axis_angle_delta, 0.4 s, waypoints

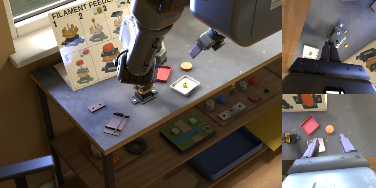R 389 -216 125, 53 5 -85, 9 -100 0, 67. L 406 -2 91, 0 0 -100, 93 37 0, 7. Base. Camera -629 799 1148, 61 -44 -66, -60 -80 -2

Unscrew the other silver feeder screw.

right position: 0.1 0.1 0.0; rotation: 0.37 -0.93 -0.01 0.1
left position: 0.0 0.1 0.0; rotation: 0.00 0.00 1.00 52.9; gripper: 0.0
base: 0.0 0.0 0.0
